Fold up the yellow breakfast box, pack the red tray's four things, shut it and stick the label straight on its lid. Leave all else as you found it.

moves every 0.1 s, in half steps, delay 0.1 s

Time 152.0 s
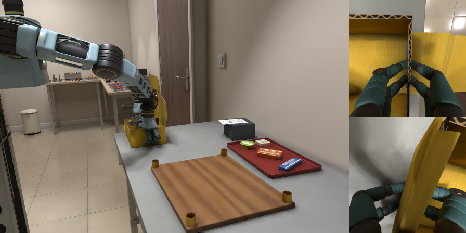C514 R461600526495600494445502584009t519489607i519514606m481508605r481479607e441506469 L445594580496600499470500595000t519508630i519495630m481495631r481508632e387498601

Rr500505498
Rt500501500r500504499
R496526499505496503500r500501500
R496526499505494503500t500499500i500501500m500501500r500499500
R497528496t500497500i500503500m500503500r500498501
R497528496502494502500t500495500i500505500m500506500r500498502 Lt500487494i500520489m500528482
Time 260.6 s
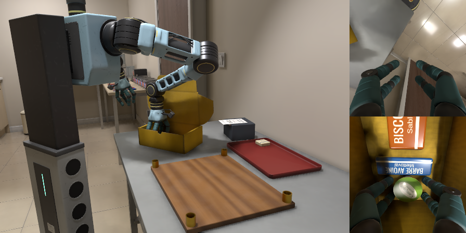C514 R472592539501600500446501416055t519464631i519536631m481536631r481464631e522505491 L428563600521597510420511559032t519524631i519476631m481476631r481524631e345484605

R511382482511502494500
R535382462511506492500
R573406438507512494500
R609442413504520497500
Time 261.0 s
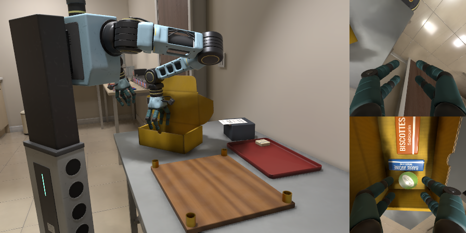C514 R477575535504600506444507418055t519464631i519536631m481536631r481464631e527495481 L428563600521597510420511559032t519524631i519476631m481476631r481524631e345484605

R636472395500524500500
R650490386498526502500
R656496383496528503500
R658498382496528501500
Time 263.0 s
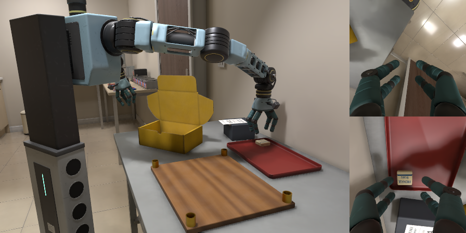C514 R583581515499600499405499468055t519464631i519536631m481536631r481464631e527496472 L428563600521597511420511559032t519524631i519476631m481476631r481524631e345484605

hold
hold
hold
R498528500500502500500
R500554498
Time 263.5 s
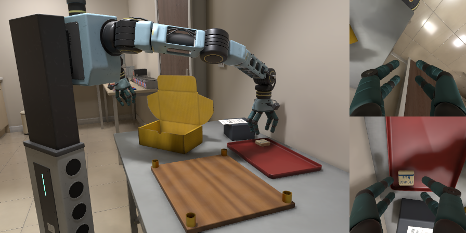C514 R583582516500600500405500468055t519464631i519536631m481536631r481464631e527497473 L428563600521597511420511559032t519524631i519476631m481476631r481524631e345484605

R498568498
R498564498502502500500
R498548498
R498532498
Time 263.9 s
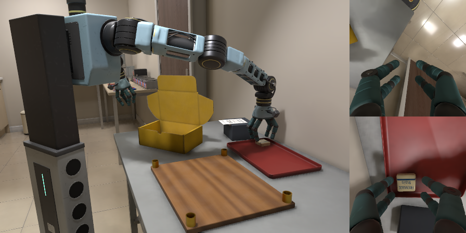C514 R584591516500600500405500469055t519464631i519536631m481536631r481464631e525503479 L428563600521597511420511559032t519524631i519476631m481476631r481524631e345484605

hold
R496508499
hold
hold
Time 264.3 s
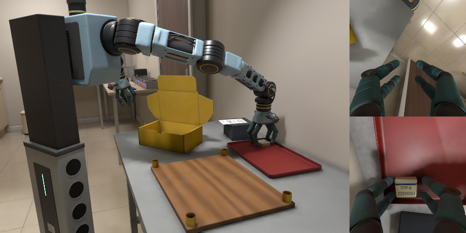C514 R584595516500600500405500469055t519464631i519536631m481536631r481464631e525505480 L428563600521597511420511559032t519524631i519476631m481476631r481524631e345484605

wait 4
R496496499
hold
hold
R496496499
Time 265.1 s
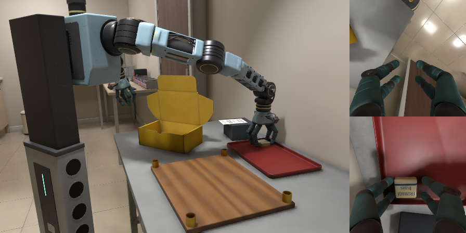C514 R584595516500600500405500469055t519464631i519536631m481536631r481464631e525505480 L428563600521597511420511559032t519524631i519476631m481476631r481524631e345484605

hold
hold
hold
Rt500505500i500495500m500495500r500505500
hold
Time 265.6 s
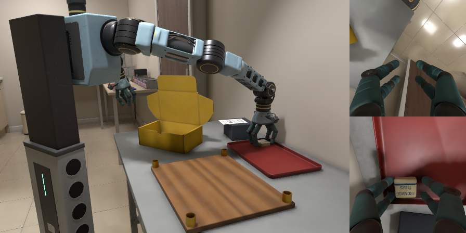C514 R583595516500600500405500469054t519465631i519535631m481535631r481465631e525505479 L428563600521597511420511559032t519524631i519476631m481476631r481524631e345484605

Rt500505500i500495500m500495500r500505500
Rt500505500i500495500m500495500r500505500
Rt500505500i500495500m500495500r500505500
Rt500505500i500495500m500495500r500505500
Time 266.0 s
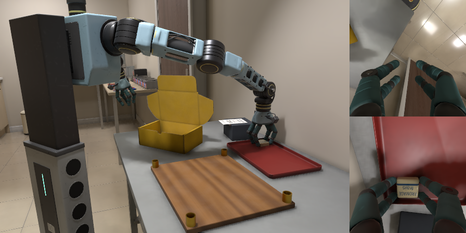C514 R583595516500600500405500469042t519472631i519530631m481529631r481471631e525505479 L428563600521597511420511559032t519524631i519476631m481476631r481524631e345484605

Rt500501500i500498500m500498500r500502500
Rt500504499i500492499m500493499r500507499
Rt500507498i500487497m500488497r500512497
Rt500509498i500485497m500486497r500514497
hold
Rm500487497
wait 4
R498496498
R498484498e504486501
R498466498
R498438498
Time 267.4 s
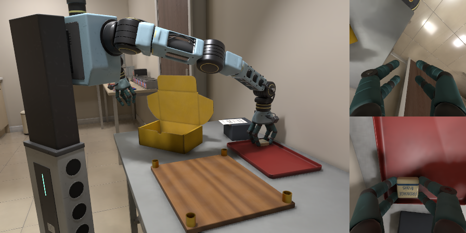C514 R584593516500600500405500469040t519472631i519529631m481528631r481472631e525503479 L428563600521597511420511559032t519524631i519476631m481476631r481524631e345484605

R496418499
R496428499
R496452499
R496478499
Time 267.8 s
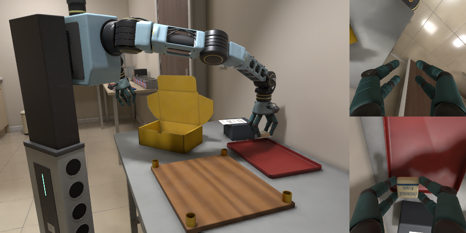C514 R583583516500600500405500469040t519472631i519529631m481528631r481472631e527496473 L428563600521597511420511559032t519524631i519476631m481476631r481524631e345484605

hold
hold
hold
R475464487500496500500
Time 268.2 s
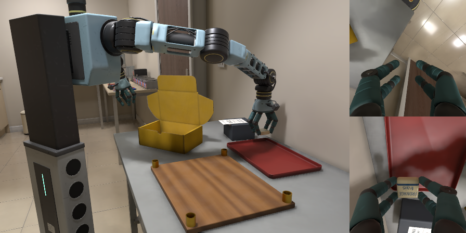C514 R583582516500600500405500469040t519472631i519529631m481528631r481472631e527496473 L428563600521597510420511559032t519524631i519476631m481476631r481524631e345484605

R448438474500490498500
R405434454502480498500
R368450435502472498500
R342470424504466497500
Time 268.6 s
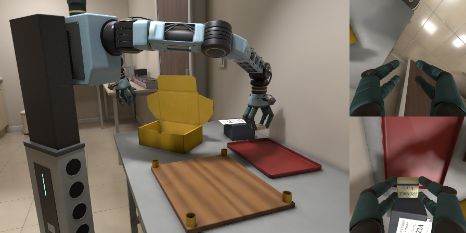C514 R573574510501600500408502462040t519472631i519529631m481528631r481472631e526490456 L428563600521597510420511559032t519524631i519476631m481476631r481524631e345484605

R329480422504464497500
R321486434504462497500
R316488450502460498500
R313488485502460500500e448502427
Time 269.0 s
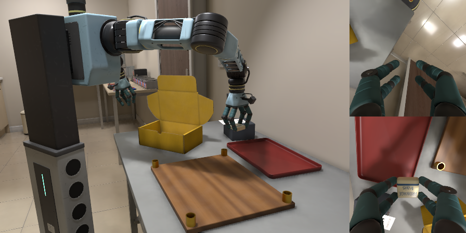C514 R547572500504600502417505445040t519472631i519529631m481528631r481472631e516488433 L428563600521597510420511559032t519524631i519476631m481476631r481524631e345484605

R316488519502460500500e475504466
R322490557504460499500
R329492582504460499500
R334494597504462499500
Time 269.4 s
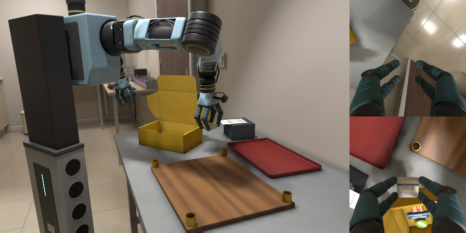C514 R521570505505600505430507429040t519472631i519529631m481528631r481472631e515489431 L428563600521597511420511559032t519524631i519476631m481476631r481524631e345484605

R343500599502464500500
R367526586498468502500
R396556570495476505500
R436588546491484508500e532526628
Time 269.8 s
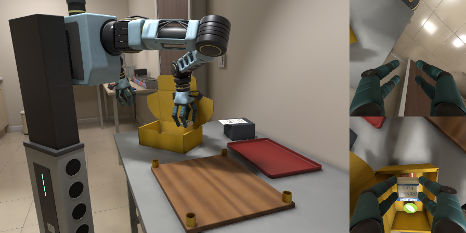C514 R500573519505600505443506418040t519472631i519529631m481528631r481472631e525491451 L428563600521597511420511559032t519524631i519476631m481476631r481524631e345484605

R465606528489492508500
R486596511
R495572503
R498540498
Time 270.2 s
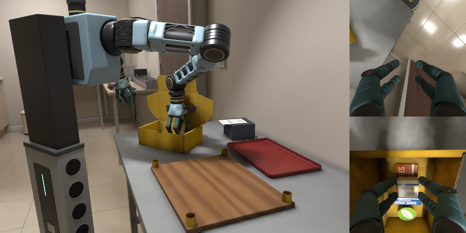C514 R496588523501600500446500416040t519472631i519529631m481528631r481472631e527495464 L428563600521597511420511559032t519524631i519476631m481476631r481524631e345484605

R498520498500500502500
R498506498
hold
hold
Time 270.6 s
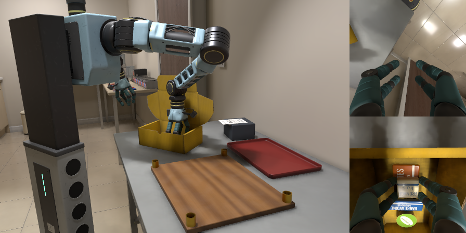C514 R496590523500600500446500416040t519472631i519529631m481528631r481472631e527496465 L428563600521597511420511559032t519524631i519476631m481476631r481524631e345484605

hold
hold
R500500500
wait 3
R500500498t500506499i500490498m500490498r500510498
Rt500502499i500496499m500497499r500503499
Rt500499500i500501500m500501500r500499500
Rt500497500i500503500m500503500r500497500
Rt500495500i500505500m500505500r500495500
Rt500493500i500506500m500506500r500494500
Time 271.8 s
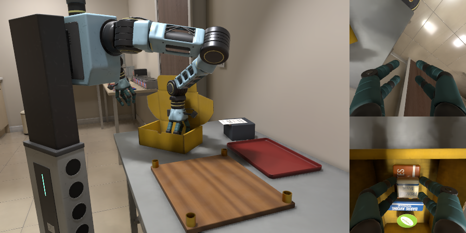C514 R496590523500600500446500416044t519470631i519531631m481530631r481470631e527496465 L428563600521597510420511559032t519524631i519476631m481476631r481524631e345484605

Rt500495500i500504500r500496500
Rt500498500m500502500
R498496498
R498482498
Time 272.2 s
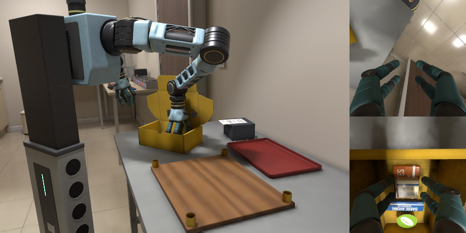C514 R496590523500600500446500416054t519465631i519535631m481535631r481465631e527496465 L428563600521597510420511559032t519524631i519476631m481476631r481524631e345484605

R498460498502500498500
R499422494507500494500
R503392487513500491500
R531386473513500491500
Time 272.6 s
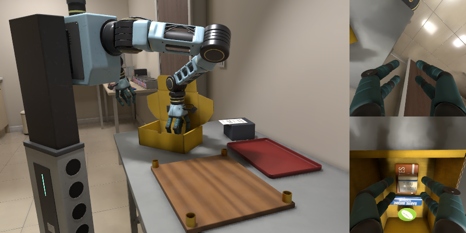C514 R496581522502600503446503416054t519465631i519535631m481535631r481465631e527493460 L428563600521597510420511559032t519524631i519476631m481476631r481524631e345484605

R563398459511500494500
R591416437
R599430425
R577452435
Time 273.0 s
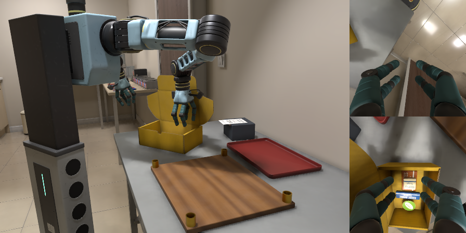C514 R507567515505600508446509416054t519465631i519535631m481535631r481465631e520489439 L428563600521597510420511559032t519524631i519476631m481476631r481524631e345484605

R545472458
hold
hold
hold
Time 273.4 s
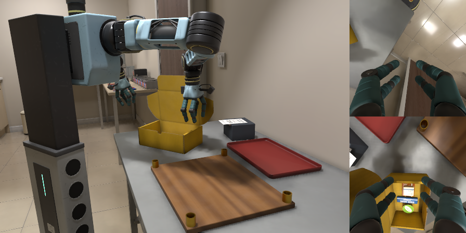C514 R513564510504600508446509416054t519465631i519535631m481535631r481465631e516488432 L428563600521597510420511559032t519524631i519476631m481476631r481524631e345484605

hold
B500499500
B496494501
B489485502
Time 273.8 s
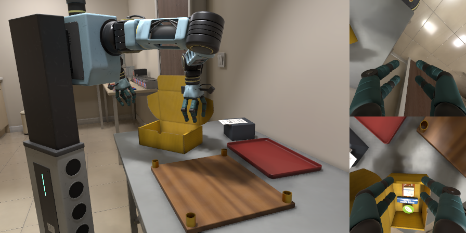C514 R513563510505600507446509416054t519465631i519535631m481535631r481465631e516488431 L428563599521597510420511559032t519524631i519476631m481476631r481524631e345484604

B481474503
B475464504
B469455505
B465449506
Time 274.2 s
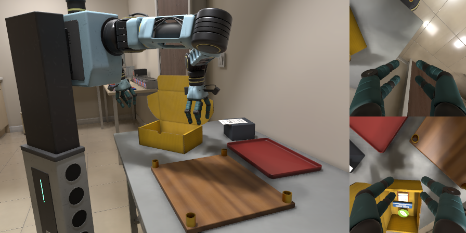C514 R518563495505600507447509415054t519465631i519535631m481535631r481465631e522488417 L432563584521597511419511558032t519524631i519476631m481476631r481524631e350484588

B462446507
B462446507
B463448506
B466452506
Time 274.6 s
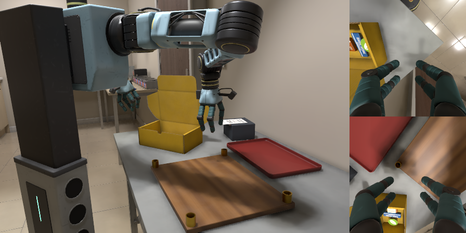C514 R528564471504600508449509414054t519465631i519535631m481535631r481465631e533488394 L440563558520597511418510556032t519524631i519476631m481476631r481524631e357484562

B471458505
B477466504
B484476503
B491488502
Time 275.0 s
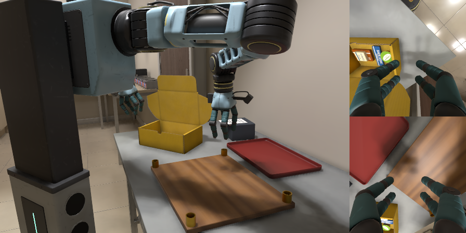C514 R535564456504600508450509414054t519465631i519535631m481535631r481465631e541488379 L446563542520597512417510555032t519524631i519476631m481476631r481524631e363484544

hold
hold
hold
hold
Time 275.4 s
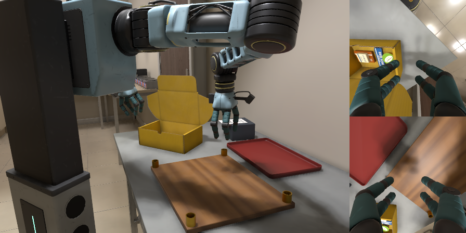C514 R534563456504600507450509414054t519465631i519535631m481535631r481465631e541488378 L445563542520597511417511555032t519524631i519476631m481476631r481524631e363484543

hold
hold
hold
hold
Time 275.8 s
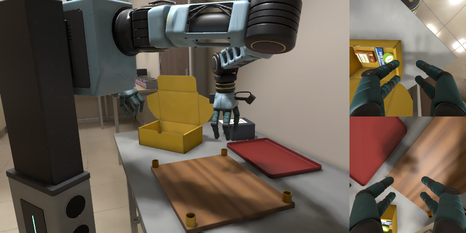C514 R535564455504600508450509414054t519465631i519535631m481535631r481465631e541488378 L446563541520597512417510555032t519524631i519476631m481476631r481524631e363484543

hold
hold
hold
hold
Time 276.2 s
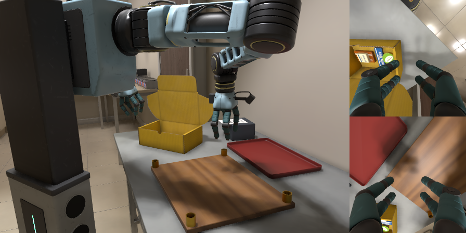C514 R535564456504600508450509414054t519465631i519535631m481535631r481465631e541488378 L446563542520597511417511555032t519524631i519476631m481476631r481524631e363484543

R498490498e500490502 L498490498e502490500
R498478498e500480502 L498480500e502480500
R498472498e500472502 L498472500e502474500
R498478498 L498478498e500480500
